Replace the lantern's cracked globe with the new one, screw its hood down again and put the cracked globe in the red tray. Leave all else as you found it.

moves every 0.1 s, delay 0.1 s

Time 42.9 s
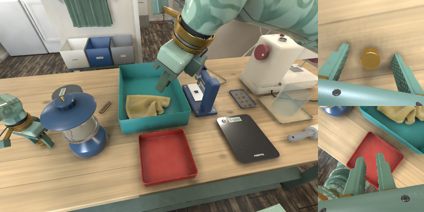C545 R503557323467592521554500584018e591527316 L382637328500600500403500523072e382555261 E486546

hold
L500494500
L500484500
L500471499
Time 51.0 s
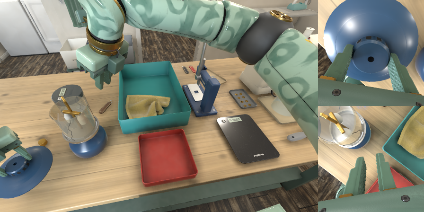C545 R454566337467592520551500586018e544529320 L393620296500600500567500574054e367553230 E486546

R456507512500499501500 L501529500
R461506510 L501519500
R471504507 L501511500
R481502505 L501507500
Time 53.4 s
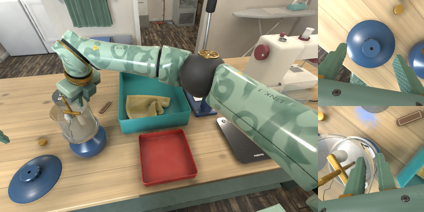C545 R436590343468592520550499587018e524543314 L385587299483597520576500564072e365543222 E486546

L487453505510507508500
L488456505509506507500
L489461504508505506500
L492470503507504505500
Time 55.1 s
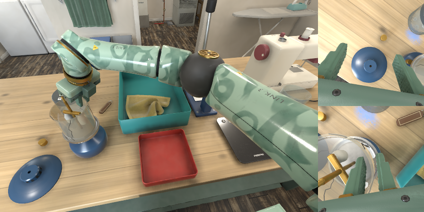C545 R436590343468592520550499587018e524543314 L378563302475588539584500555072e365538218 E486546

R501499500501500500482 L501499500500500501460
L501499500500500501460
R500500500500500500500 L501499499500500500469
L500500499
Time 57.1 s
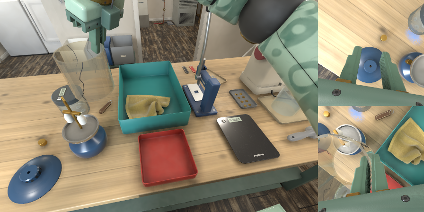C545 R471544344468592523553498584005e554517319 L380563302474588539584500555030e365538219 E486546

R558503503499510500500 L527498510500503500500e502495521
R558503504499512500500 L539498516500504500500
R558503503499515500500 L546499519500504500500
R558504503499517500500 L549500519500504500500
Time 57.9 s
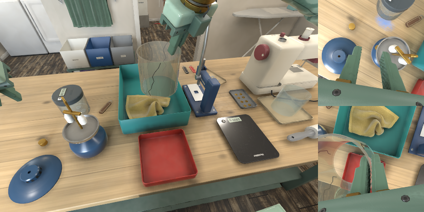C545 R517546347479592534583499556005e595520312 L416562317479588542590501545030e374534251 E486546

R558503503500518500500 L550499519500504500500
R558503503500518500500 L549498520501505499500
R558503502500517500500 L549498520501505499500
R557503502500517500500 L549499519500505500500
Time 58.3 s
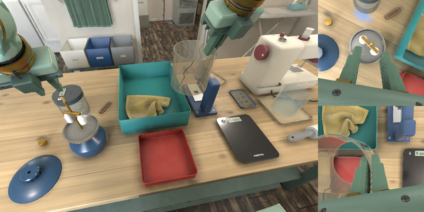C545 R542548349488592538595499533005e612523301 L437562326482588543592500539030e386530268 E486546

R557503502500518500500 L547499519500505500500
R558503502500518500500 L544499518501504499500
R556502503500517500500 L536499514501503499500e528503521
R553502502500516500500 L525499509500503500500
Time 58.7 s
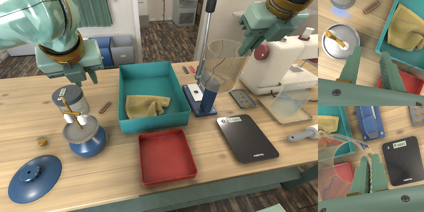C545 R570549350499592540600499504005e623527290 L457561334484588544594501533030e401528280 E486546

R544502501500514500500 L514499506
R531501501500510500500
R518500500500506500500
hold
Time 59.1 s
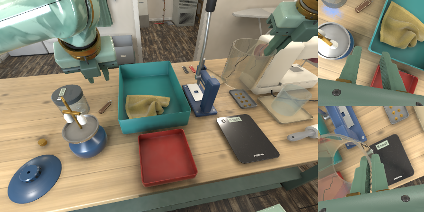C545 R581549350504592539600499492005e627529283 L460561336485589544595501532030e404528282 E486546

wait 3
R500499499
hold
L499499499
hold
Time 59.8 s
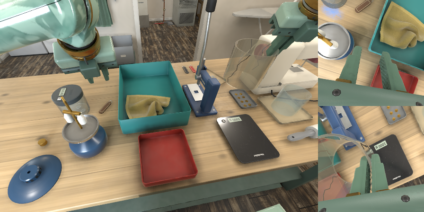C545 R582549350505592539600499492005e627529283 L460561336485589544595500532030e404529282 E486546

hold
hold
B500499500
B500496499
B501491497
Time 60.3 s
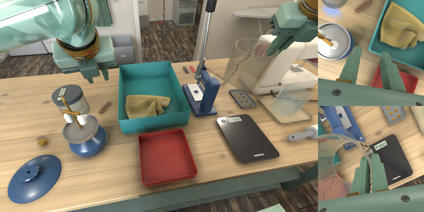C545 R582549350505592540600498492005e627529283 L460561336485589544595500532030e404529282 E486546

B502485495
L502500500 B502480493
B502476492
B502472491
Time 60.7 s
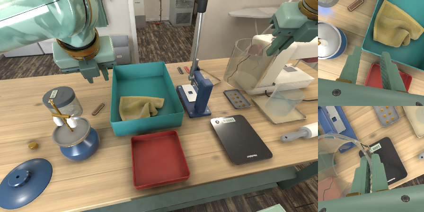C545 R582549350505592539600498492005e628529283 L460561336485589544595500532030e404529282 E486546

B503468489
B503464488
B503460487
B504456486
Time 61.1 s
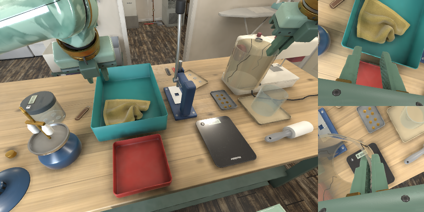C545 R582549350505592539600498492005e628529283 L460561336485589544595500532030e404529282 E486546

R501499499 B504453484
B504451483
B504449483
B504447483
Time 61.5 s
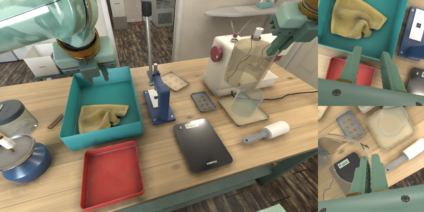C545 R582549350505592539600498492005e628529283 L460561336485589544595500532030e404529282 E486546

B504445482
B505443481
B505443481
B504443481
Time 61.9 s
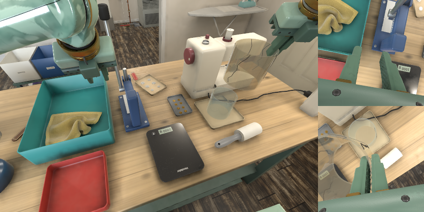C545 R582550350505592539600499492005e624529283 L459561335485589544595501532030e400529280 E486546

B504443481
B505443481
B505444482
B504446482
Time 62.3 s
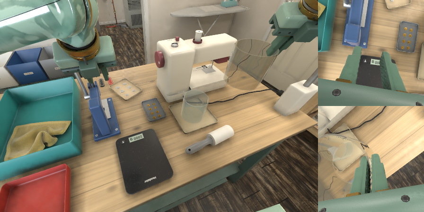C545 R582550350505592539600499492005e624529283 L459561335485589544595501532030e400529280 E486546

B504448483
B504451484
B504453484
B503456485
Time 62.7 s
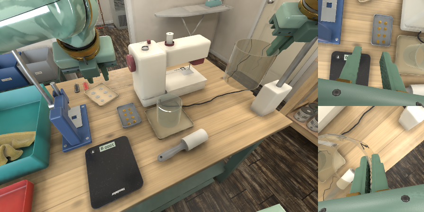C545 R582549350505592539600499492005e627529283 L460561336485589544595501532030e404529282 E486546

B503459487
B503463488
B503467489
B503471490
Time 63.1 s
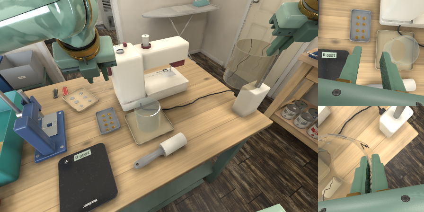C545 R582550350505592539600499492005e626529283 L459561336485589544595501532030e402529281 E486546

B502475492
B502480493
B501485495
B501490497
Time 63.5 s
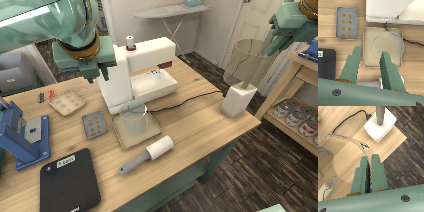C545 R582550350504592539600499492005e627529283 L459561336485589544595501532030e403529282 E486546

B501495498
hold
hold
hold
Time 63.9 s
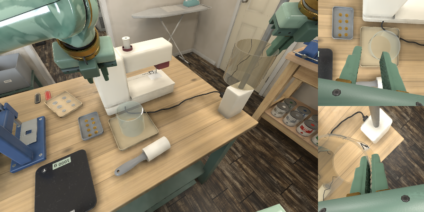C545 R582549350505592539600498492005e628529283 L460561336485589544595501532030e404529282 E486546

hold
hold
hold
hold
L499507507
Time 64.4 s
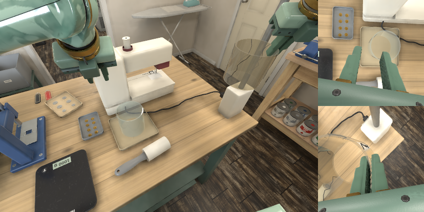C545 R582549350505592539600499492005e628529283 L460561336485589544595501532030e404529282 E486546

L500517516
L500529522
L499539524500501500500
L499547518
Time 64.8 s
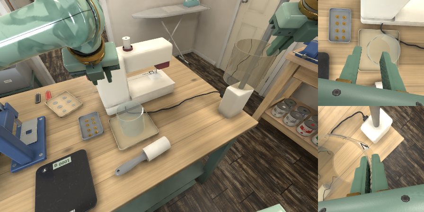C545 R582549350505592539600499492005e627529283 L459571343485589543595501532030e407539285 E486546

L499551511
L500550505
L500547501
L500535499
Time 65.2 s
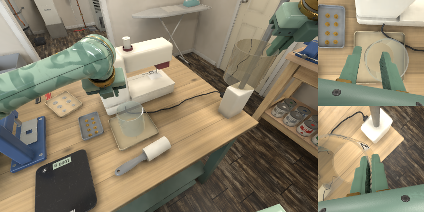C545 R582549350505592539600499492005e628529283 L459592348485589543595501531030e408554284 E486546

L500522499
L500510499
L500503499
L500500499
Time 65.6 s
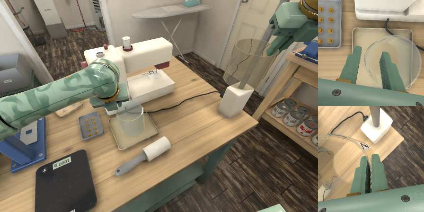C545 R582549350505592539600499492005e628529283 L459601347485589544595501531030e408558283 E486546

hold
L500501499
L500508499
L500517498501500501500
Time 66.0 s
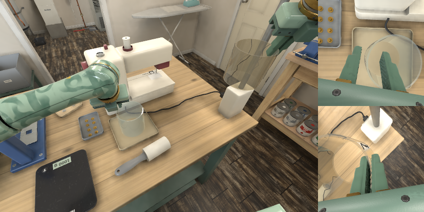C545 R582549350505592539600499492005e628529283 L459603347485589544595501531030e408559282 E486546

L500522499
L500523499
L500521499
L500516499
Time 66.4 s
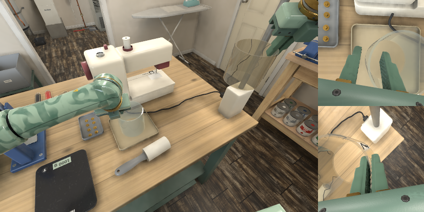C545 R582549350505592539600499492005e628529283 L459613347484588544595501531030e409565281 E486546

L500508499
hold
hold
L500499500500500500470
hold
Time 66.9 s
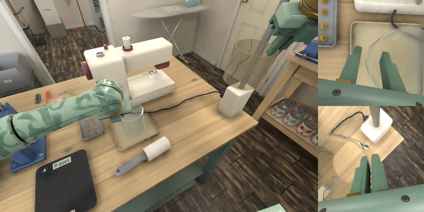C545 R582549350505592539600499492005e628529283 L459615347484588544595501531028e409566281 E486546

hold
hold
L500498499
L500490499
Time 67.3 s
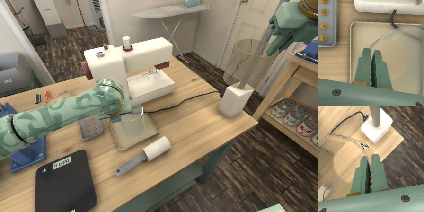C545 R582549350505592539600499492005e628529283 L459615347484588544595501531004e409566281 E486546

L500479500
L500465500
L500454499
L500447499
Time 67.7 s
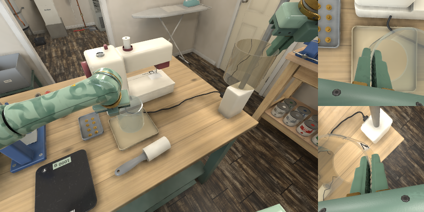C545 R582549350505592539600498492005e628529283 L459598347484588544595502531004e408558283 E486546

L501444499e499470506
L501443499
L500442499
L497442498500501499500
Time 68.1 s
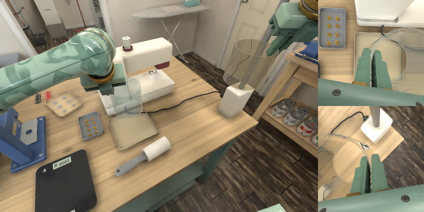C545 R582550350505592539600498492005e627530283 L459574347484588544595502530004e408544285 E486546

L493443496500502499500
L485447492501503499500
L477451489501504500500
L467459485500505500500
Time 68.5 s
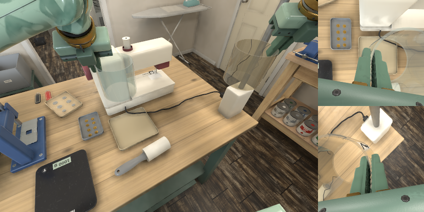C545 R582550350505592539600499492005e628530283 L451552343487588545597501525004e403529282 E486546

L460467482500505499500
L453479479
L450490477500501500500e465505470
L451496478
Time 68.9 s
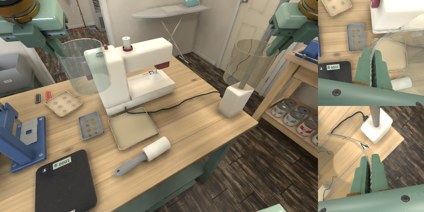C545 R582550351505592539600499492005e628530283 L431545335490588546598501521004e389527270 E486546

L455499480
L466500484
L478500489
L490500495
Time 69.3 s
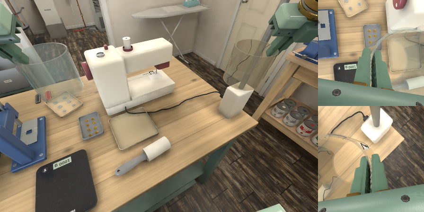C545 R582550351505592539600498492005e628530283 L419545329489588545598501521004e379530260 E486546

L497500498
hold
hold
L500498499500500499500
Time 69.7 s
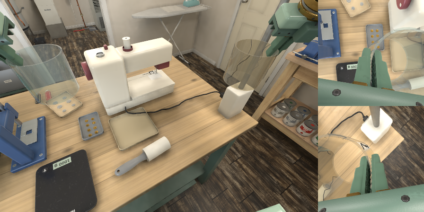C545 R582550351505592539600498492005e628530283 L418545329489589545598501521004e379530259 E486546

B500503501
B499507502
B499512504
B499517505
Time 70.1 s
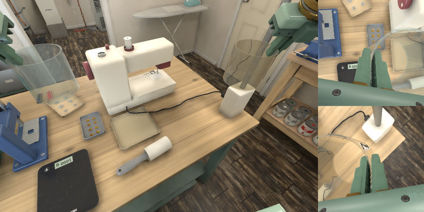C545 R582550351504592539600499492005e627530283 L418545329490589545598501521004e378530259 E486546

B498523507
B497527509
B497531510
B497536511
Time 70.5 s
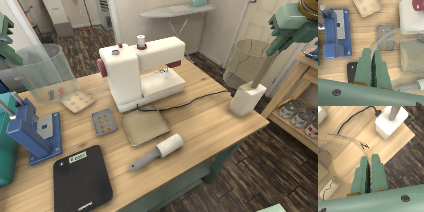C545 R582550351505592539600499492005e627530283 L418545329490589545598501521004e379530259 E486546

B496540512
B496543514
B495547515
B495550515
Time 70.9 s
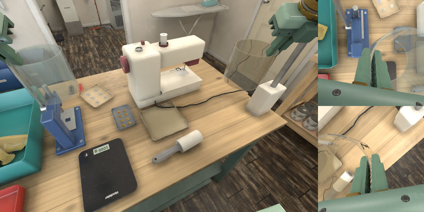C545 R582550350505592539600499492005e627530283 L418545329490589545598501521004e379530259 E486546

B495552516
B495554517
B494556518
B494557518
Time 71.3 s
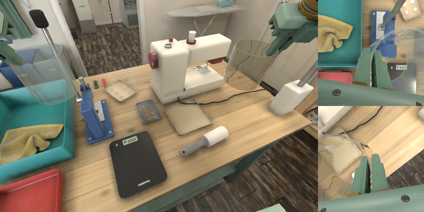C545 R582550350505592539600499492005e627530283 L418545329490589545598501521004e379530259 E486546

B494558518
B494559518
B494559519
B494558519
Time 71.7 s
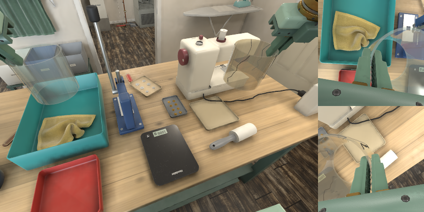C545 R582550351505592539600498492005e631530283 L418545329490589545598501521004e382530261 E486546

B494557518
L501499499 B494556517
B495554517
B495551516
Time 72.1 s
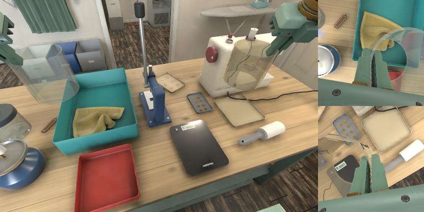C545 R582550351505592539600498492005e628530283 L418545329490589545598501521004e379530259 E486546

B495549515
B495546515
B496543514
B497539512
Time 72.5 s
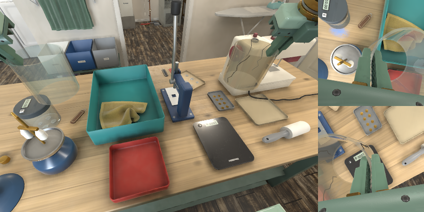C545 R582550351505592540600498492005e630530284 L418545329490589545598500521004e381530261 E486546

B497535511
B497530510
B497526508
B498521506
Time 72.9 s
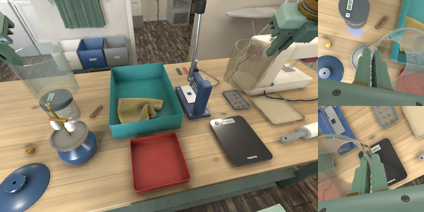C545 R582550351505592539600498492005e628530283 L418545329490589545598500521004e379530259 E486546

B499516505
B499511504
B499507502
hold
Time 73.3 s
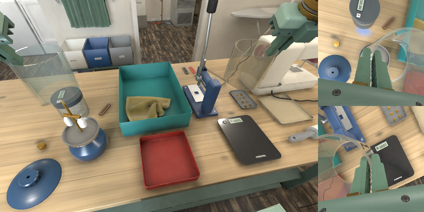C545 R582550351505592539600498492005e628530283 L418545329490589545598501521004e379530259 E486546

hold
hold
hold
hold
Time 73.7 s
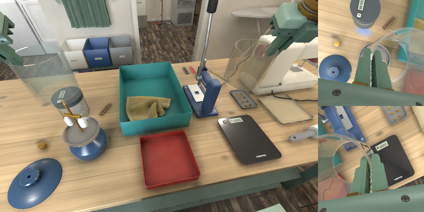C545 R582550350505592539600499492005e628530283 L418545329490589545598501521004e379530259 E486546

hold
hold
hold
L501507497
L501517495
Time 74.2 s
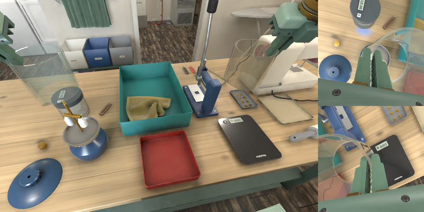C545 R582550351505592539600499492005e628530283 L418545329490589545598501521004e378531259 E486546

L501529494
L502536494
L501540495
L501541497
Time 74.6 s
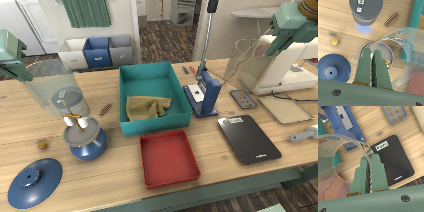C545 R582550351505592539600499492005e628530283 L419561327490589545598501521004e376541256 E486546

L501541498
L500540498
L500535498
L500529499
